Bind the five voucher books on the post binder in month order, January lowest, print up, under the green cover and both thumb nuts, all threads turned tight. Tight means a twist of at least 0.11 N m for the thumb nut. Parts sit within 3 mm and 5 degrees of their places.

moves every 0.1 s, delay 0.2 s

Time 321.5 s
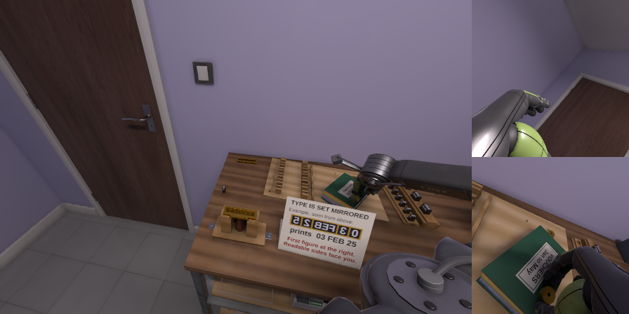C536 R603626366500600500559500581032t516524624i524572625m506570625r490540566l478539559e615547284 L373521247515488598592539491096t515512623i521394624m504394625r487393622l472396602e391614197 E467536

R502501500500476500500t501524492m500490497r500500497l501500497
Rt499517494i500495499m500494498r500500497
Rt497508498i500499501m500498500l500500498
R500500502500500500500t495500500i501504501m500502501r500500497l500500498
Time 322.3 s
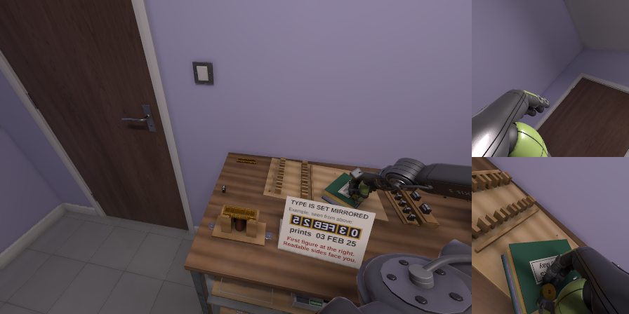C536 R602625366500600500517500599021t518530624i524566624m506565624r491540559l479539554e615541278 L373521247515488598592539491096t515512623i521394624m504394625r487393622l472396602e391614197 E467536

R500489500i500499499l500500501
R499493500t500498500i500500501m500502500
Rt498496501i500502501m500503501r500500502l500500502
Rt497496502i500504502m500503502
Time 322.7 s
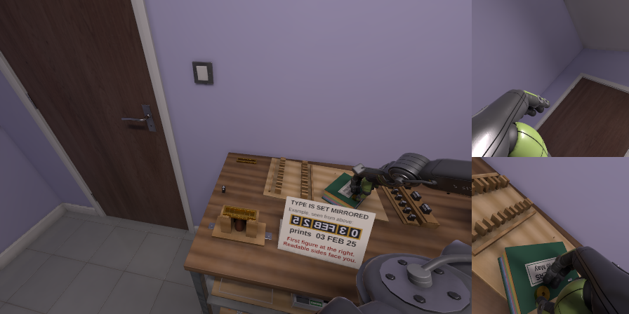C536 R603622366500600500517500599020t519530623i523565623m506565623r491540561l479539555e615539276 L373520247515488598592539491096t515512623i521394624m504394625r487393622l472396602e391614196 E467536

Rt497496501m500503502r500500502
R499500500i501503501r500500502l500500502
R500504499
R500509499t499499500m500501500r499500502l500500502
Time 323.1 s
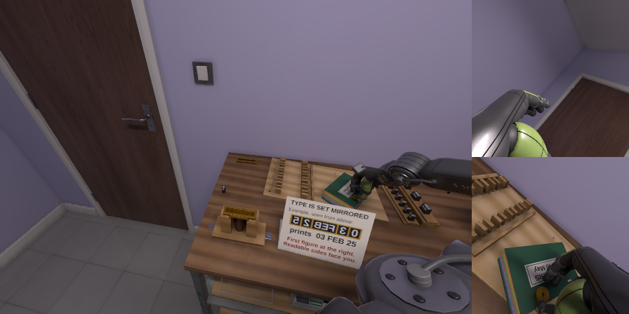C536 R603621366500600500517500599028t516525624i523568625m506569625r491540563l479539557e615539276 L373520247515488598592539491096t515512623i521394624m504394625r487393622l472396602e391614196 E467536

R500510499
R500509499l500500501
R499505500r500501501
hold
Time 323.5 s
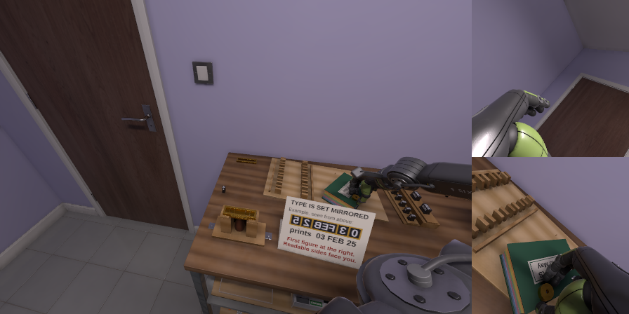C536 R603625366500600500517500599030t515524624i524569625m506570625r490540565l478539559e615540277 L373520247515488598592539491096t515512623i521394624m504394625r487393622l472396602e391614196 E467536

Ri500502500
hold
Rt500504500i500497500m500496500
hold
R499503499499501500500m500496500
Rt500505500i500496500m500496500
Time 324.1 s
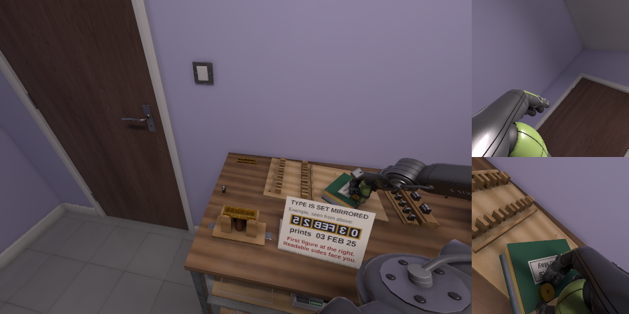C536 R603625366500600501517499599030t515524624i524569625m506569625r490540566l478539559e615541278 L373521247515488598592539491096t515512623i521394624m504394625r487393622l472396602e391614197 E467536

R499504499499503500500t500504500i500495500m500496500
R498504499499516500500t500505500m500496500e502512502
R498504499499532499500t500501500i500494500m500495500e502517507
R499504500499540499500t501499500i499494500m501500500e499516517
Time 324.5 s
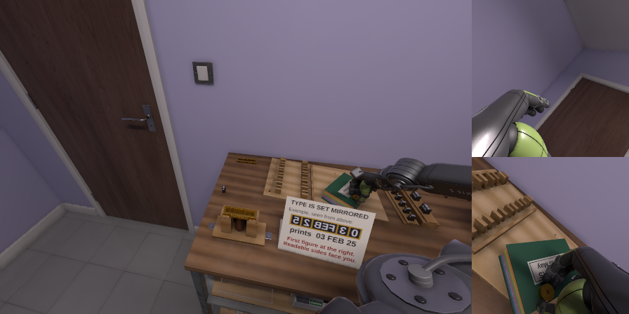C536 R603625366500600501520499598024t515527625i524568626m506564625r490540566l478539559e615541278 L373521247515488598592539491096t515512623i521394624m504394625r487393622l472396602e391614197 E467536

R500503500499542499500i500494500e497514523
R499503499499542499500i500494500
R499503498499540499500t502508499i499497499m499496499
R500503497499526500500t503524492i498491496m499488495r500500498l501500498
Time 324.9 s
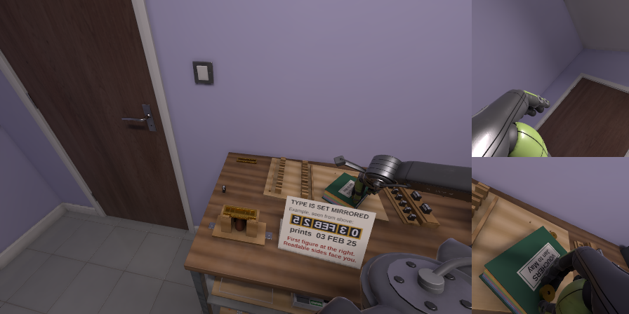C536 R603625366500600501567500574020t513527625i524561626m507564626r490540566l478539559e615547283 L373520247515488598592539491096t515512623i521394624m504394625r487393622l472396602e391613197 E467536

R500503497499510500500t505536484i496484492m498481491r500500497
Rt505538481i496481491m498478490l501501497
R501502496r500500497
Rt504529487i498486494m500482492
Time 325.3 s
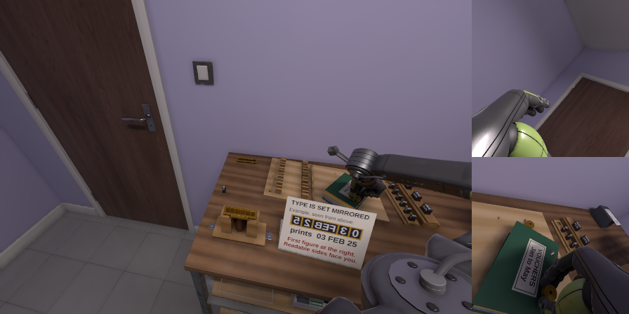C536 R602625366500600501590500544013t515533624i524558625m507564625r490540565l479539558e613550291 L373520247515488598592539491096t515512623i521394624m504394625r487393622l472396602e391613196 E467536

Rt501511496i500496498m503492497r500500499l500499500
R502501496499500500500t499498500i501502500m503502500r500500502l500499501
Rt498496500i500504500m501504500r500500502
R501500497499499500500t498495500i500505500m501506500l500500501
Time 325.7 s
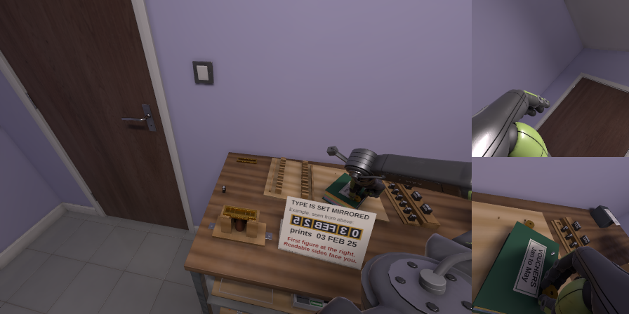C536 R602626366500600501590500544011t517534623i523556624m503563625r490540562l479540556e613551291 L373520247515488598592539491096t515512623i521394624m504394625r487393622l472396602e391613196 E467536

Rt498493501i500510501m501506501r500500501l500500502
Rt498492501i500512501m502506501r500500502
Rt498492501i500511501m502505501
Rt498493501i500508501l500500501
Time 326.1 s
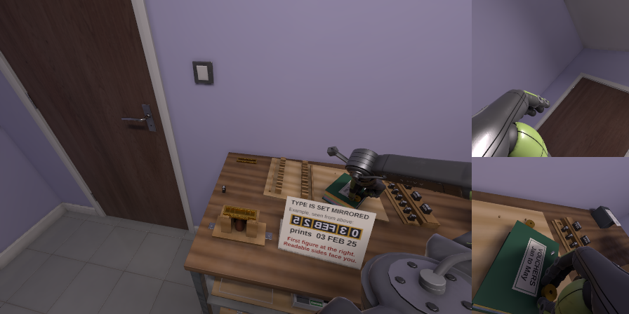C536 R602626366500600500589500545021t516529623i523563624m505568625r490540564l478539557e613550291 L373520247515488598592539491096t515512623i521394624m504394625r487393622l472396602e391613196 E467536

Rt499502501i500500501m501497501
R500501499500501500500t500505500i500497500m500496500
R500501498t500506500i500496500m499495500
R501501498500501500500t501507500i500494500m499494500
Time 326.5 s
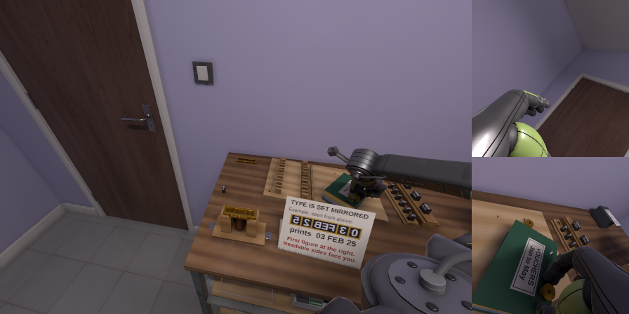C536 R602625366500600500589500545034t514523624i523572625m507572626r490540566l478539559e613550291 L373520247515488598592539491096t515512623i521394624m504394625r487393622l472396602e391613197 E467536

R501501499500503500500m500494500
R501501499499516499500t500506500i500495500m500494500
R500501499499530499500t500507499i500494500m500499499
R499501500500536499500t500508499i500499500
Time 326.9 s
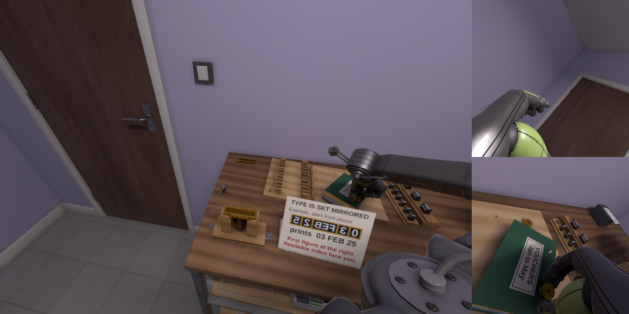C536 R603625365500600501591500542024t515527625i523566626m506565626r490540566l478539559e613550291 L373520247515488598592539491096t515512623i521394624m504394625r487393622l472396602e391613197 E467536

R499501500500537499500t502508498i500497499m500495498
R499501499500538500500t506523492i498489496m499486495r500500498l501500498
R499501499500536500500t509535483i497480492m499480491r500500497
R499500500500523499500t510539480i496478491m499480491l501501497
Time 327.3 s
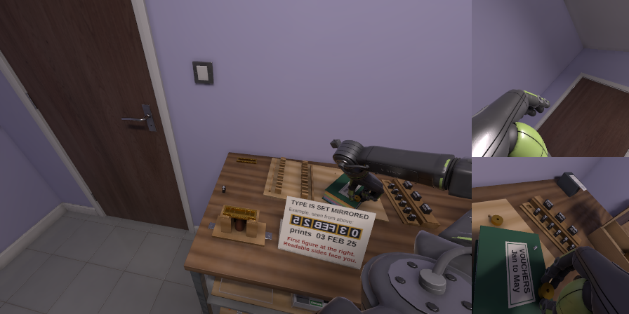C536 R602625365500600500600500495018t511531625i524564626m506564625r490540566l478539559e609554301 L373520247515488598592539491096t515512623i521394624m504394625r487393622l472396602e391613196 E467536

R499500500499509499500i496478491m499480490r500500497
Rr500500497l501500498
Rt512538480l500500498
Rt510531486i497483494m496483492r500500498
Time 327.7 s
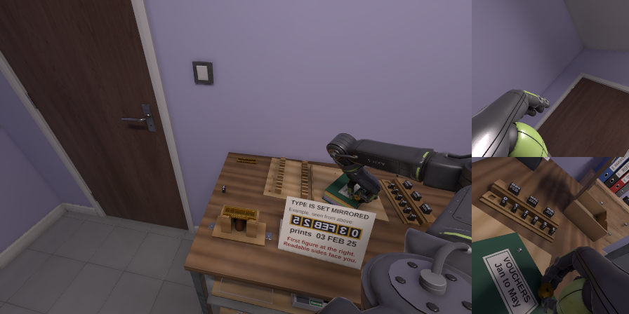C536 R602625364501600500592499461013t510534624i524563625m508561625r490540563l479540556e605557307 L373520247515488598592539491096t515512623i521394624m504394625r487393622l472396602e391613196 E467536

Rt504513496i498493498m498493498r500501500l500501500
Rt500499500i500501500m500501500r500500501l500500501
R500500500500499500500t500497500i499503500m501503500
R500500499500498501500t500495500i500505500m502505500r500500501
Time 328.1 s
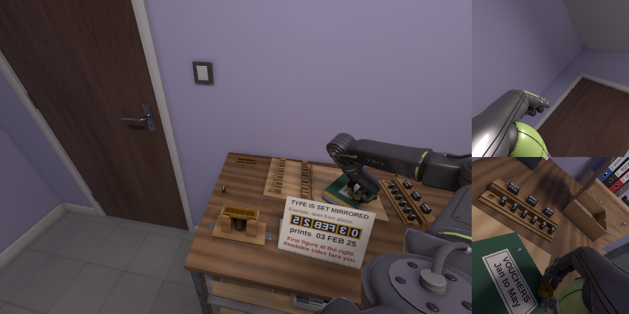C536 R602625365501600500592499461013t510534624i525563625m507561625r490540560l479540554e605557308 L373520247515488598592539491096t515512623i521394624m504394625r487393622l472396602e391613196 E467536

Rt503491500i499508500m500508500r500500502l500500502
R499500500t505490501i499509500m499506500l501499502
R499500500t506491501i499508500m498503500r500500502l501499503
Rt505494501i500506500m498500500r500500502l500499502
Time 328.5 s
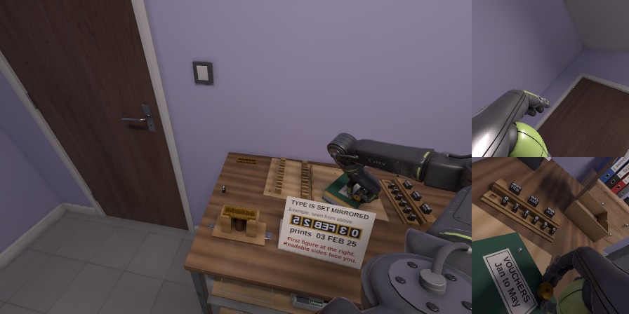C536 R602626364500600500593500462023t510529624i524567625m509567625r490540562l479540556e605557307 L373520247515488598592539491096t515512623i521394624m504394625r487393622l472396602e391613196 E467536

R500500500500498500500t505495500i500499500r500500502l500500502
R500500501500480500500i500496500
R501500502500459500500i500495500r500500501e516492475
R501499501500449500500t500498500i500499500m500499500
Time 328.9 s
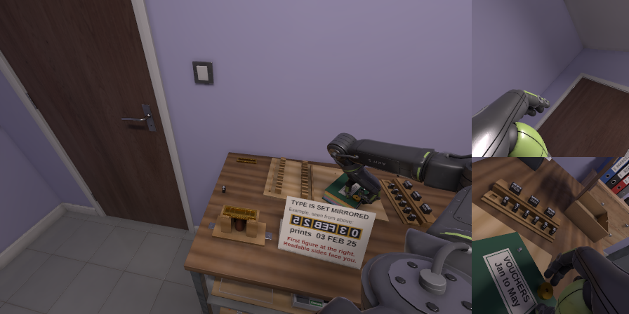C536 R602625365500600500593500463036t515522624i523575625m507570625r491540565l479539559e605557307 L373520247515488598592539491096t515512623i521394624m504394625r487393622l472396602e391613196 E467536

R500500500500447501500t498508499i500498499m500496498r500500499l500500499
R499500500500447501500t498511499r499500498l500500498
R499500500500447501500t499511499i500497500m500496499r500500497l500500497e512485460
R499500499500448501500t500508499i500497500
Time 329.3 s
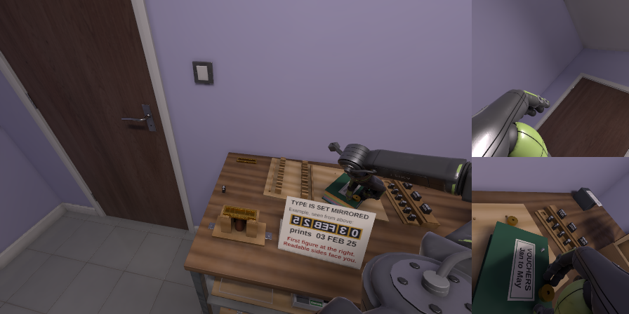C536 R603625365500600500595500532035t517521624i523572625m507569625r491540565l479539559e612552294 L373520247515488598592539491096t515512623i521394624m504394625r487393622l472396602e391613196 E467536

R499501499500451501500t499496501i501500501m500504502r500500502l500500502
R500501500500467500500t498493501r500500502l500500502
Rt497492501
R500501501500498501500t499497501r500500501l500500501
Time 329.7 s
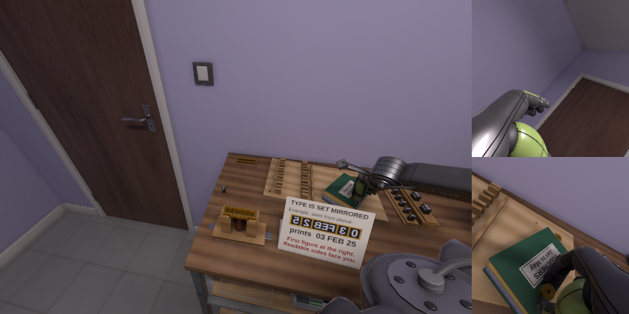C536 R603626365500600500545500589023t517529623i523569625m507566624r490540563l479539557e616545279 L373521247515488598592539491096t515512623i521394624m504394625r487393622l472396602e391614197 E467536

Ri501501501
Rt500501500
Rt500505500i500497501m500497500
R499502500t500507500i500494500m500495500
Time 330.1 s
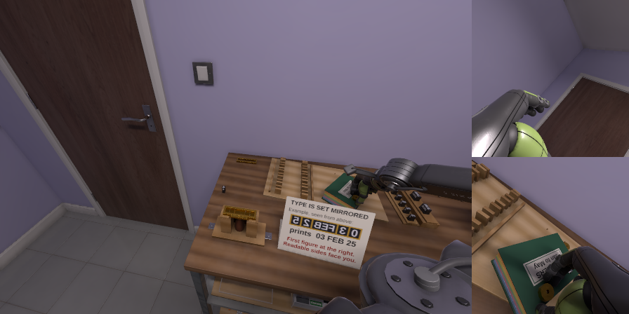C536 R603625365500600500534500594032t515523625i524569625m506569625r490540565l478539559e616543278 L373521247515488598592539491096t515512623i521394624m504394625r487393622l472396602e391614197 E467536

R499502500499502500500i500493500m500494500
R498502499t500506500i500492499m500495500
R498502499499503500500t500500499i500492499m500494500
R499502500500511500500i500492499m500494499
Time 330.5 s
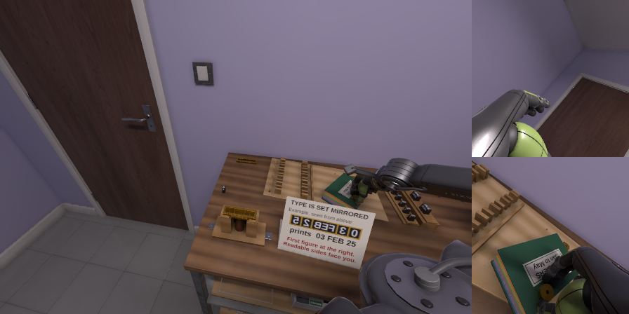C536 R603625366500600501535499594024t515527625i524567626m506565626r490540566l478539559e616543278 L373521247515488598592539491096t515512623i521394624m504394625r487393622l472396602e391614197 E467536

R500502500500521500500t501507498i499496499m500497498e500511508
R500502499499526500500t503525492i498491496m499491495r500501498l501500498
R500501499499527500500t505539484i497486494m499485492r500500497
R500501499499519500500t507542480i496482492m498480490l501501497
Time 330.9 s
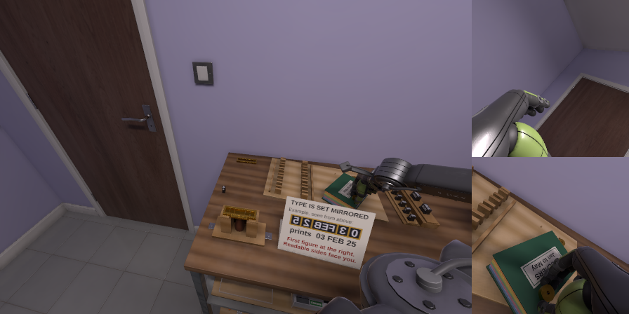C536 R603625365500600501548499587019t514527624i525560626m507562626r490540566l478539559e616545279 L373520247515488598592539491096t515512623i521394624m504394625r487393622l472396602e391614196 E467536

Rt508539480m498479489r500500497
R502500499500503500500m499478489r500500497l501500498
Ri498482492l500500498
Ri498480492m506483492r500500497l500500498
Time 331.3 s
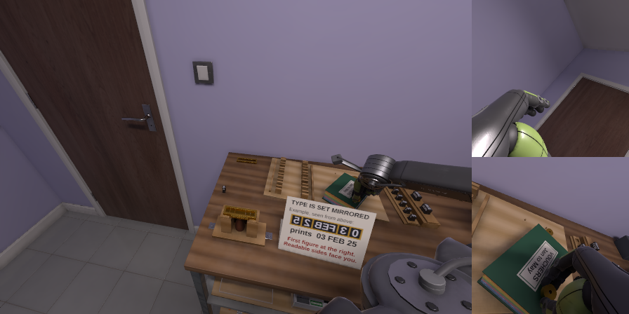C536 R602625365500600500568500573014t512533624i523560625m502563625r490540562l479540557e615547283 L373520247515488598592539491096t515512623i521394624m504394625r487393622l472396602e391613196 E467536

Rt505532485i498482493m505484492
Rt501514496i498492498m502494498r500500499
R500501501499500500500t498500500i497500500m496500499r500500502l500500501
Rt498497500i498503500m497502500r500500502
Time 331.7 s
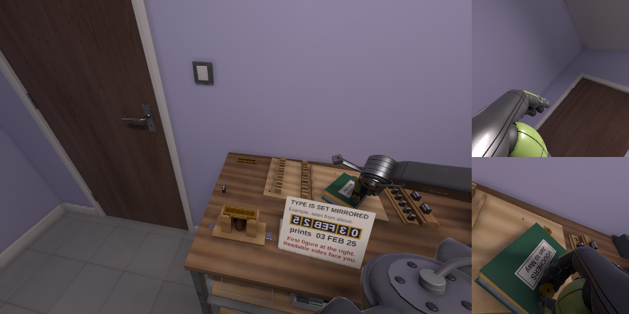C536 R603625365500600501569499572012t516533624i527560625m505560624r491540559l479540554e615547283 L373520247515488598592539491096t515512623i521394624m504394625r487393622l472396602e391613197 E467536

R501501500500499500500t499496500i498505500m498504500
Rt501493500i499508500m500509501r500500502l500500502
Rt501492500i499509500m503509501
Rt501492500i500508500m505505500r500500502
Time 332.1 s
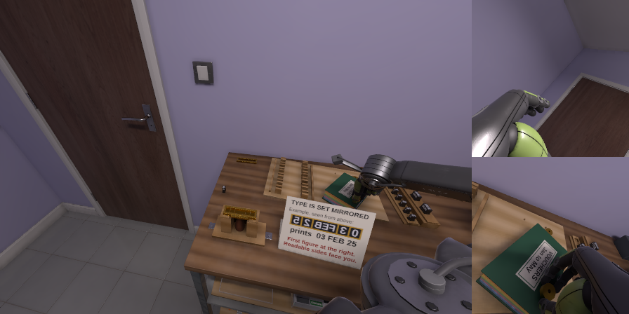C536 R602625365500600500568500573016t513530624i524562625m500561624r491540561l479540555e615547283 L373520247515488598592539491096t515512623i521394624m504394625r487393622l472396602e391613196 E467536

Rt501494500i500507500m504502500r500500502l500500502
Rt501495500i500506500m503502500
R501495502499503500500m502502501r500500502l500500502
R503487506499505500500t501500500m502501500r499500502l501499502
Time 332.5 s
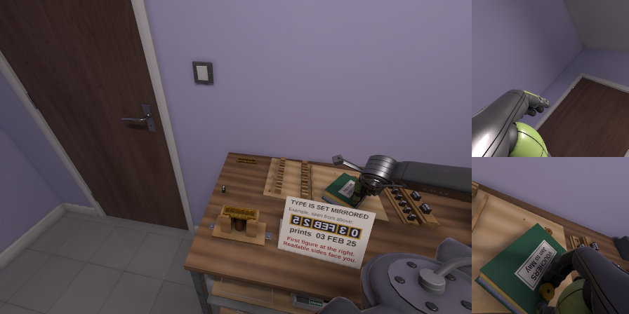C536 R603625365500600501568499574033t515523624i523571625m504569625r491540563l478540557e615547283 L373520247515488598592539491096t515512623i521394624m504394625r487393622l472396602e391613197 E467536

R508483517500512500500t500510499i500496500m501496499r499500501l501500500
R514484528501521500500t500502501i501499501m501500500r500500501l500500501
R519488538500528499500t499501501i501497501
R523492544500531499500i500498501m500502501
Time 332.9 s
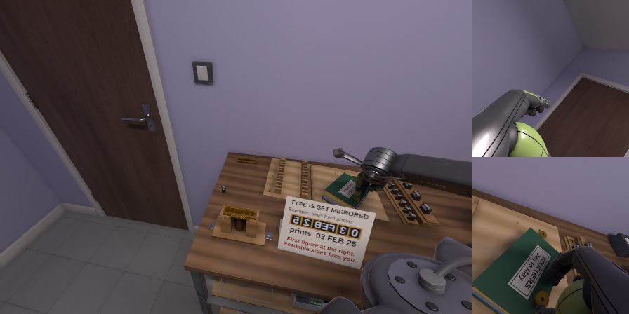C536 R605621369500600500574500567035t516522624i523575625m506570625r490540565l479539559e614548286 L373520247515488598592539491096t515512623i521394624m504394625r487393622l472396602e391613197 E467536

R522497544500529499500t500499500i500497500
R521501541500525499500
R519505537501521499500
R517509531501517499500
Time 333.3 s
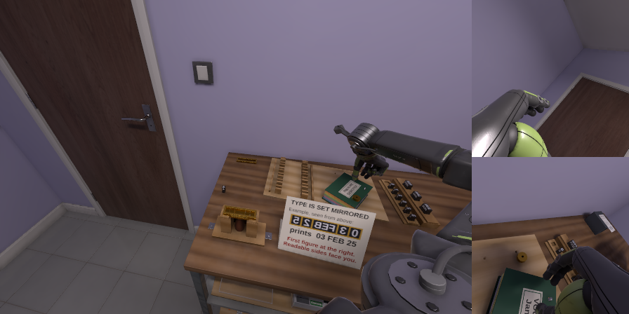C536 R614618386500600500596500529033t515523625i524571626m507571626r490540566l478539560e606556305 L373520247515488598592539491096t515512623i521394624m504394625r487393622l472396602e391613196 E467536

R514512525501513499500
R509513515501508499500
R504511507501504498500
R502506501
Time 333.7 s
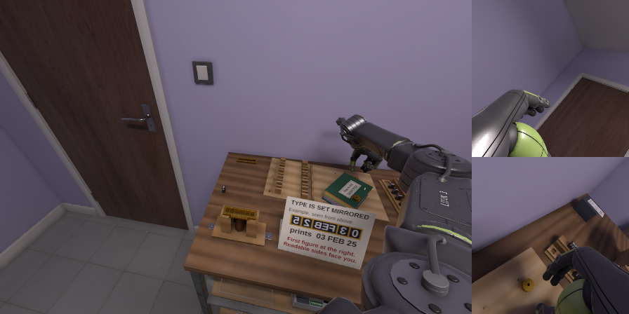C536 R622622400499600500600501503033t515523624i524570626m507571626r490540566l478539560e591564323 L373520247515488598592539491096t515512623i521394624m504394625r487393622l472396602e391613196 E467536

hold
R501498499500500500500
R500498499
hold
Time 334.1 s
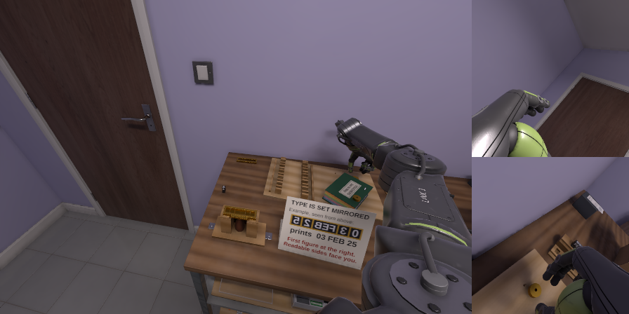C536 R623626402500600500600500499033t515523624i524570626m507571626r490540566l478539560e587566326 L373520247515488598592539491096t515512623i521394624m504394625r487393622l472396602e391613196 E467536

R500499499500499500500
R502504499500496500500
R504510500500492500500
R505514500501490500500
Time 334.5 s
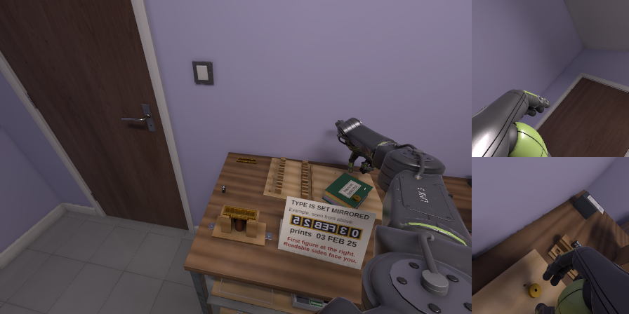C536 R623626402500600500600500500033t515523624i524570626m507571626r490540566l478539560e586566327 L373520247515488598592539491096t515512623i521394624m504394625r487393622l472396602e391613196 E467536

R505516500501490500500
R503516500500494500500
R501514499500498500500
R499510499
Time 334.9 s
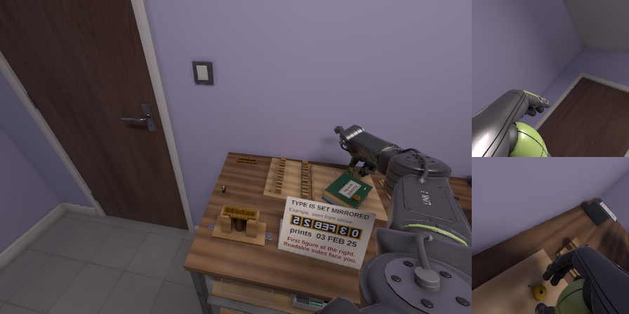C536 R625632403500600500599500513033t515523624i524570626m507571626r490540566l478539560e589568324 L373520247515488598592539491096t515512623i521394624m504394625r487393622l472396602e391613196 E467536

R500505499
hold
R500501499i500501500
Rt500501500
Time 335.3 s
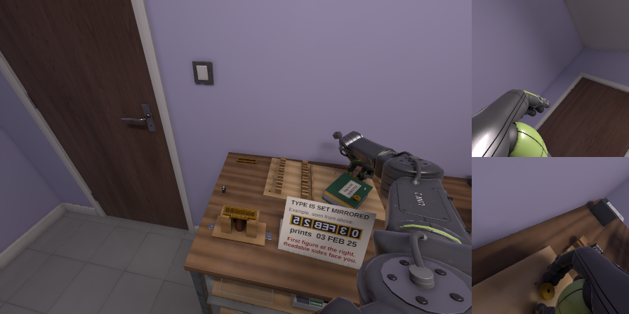C536 R626637403500600500599500515033t515522624i524570626m507571626r490540566l478539560e587570325 L373520247515488598592539491096t515512623i521394624m504394625r487393622l472396602e391613196 E467536

Rt500506500i500494500m500494500
Rt500504500i500497500m500498500
Rt501513498i499493499m500494498r500501498l501500498
Rt502522494i498489497m499490496r500500497
Rt502524493i498489497m499489496l501500497
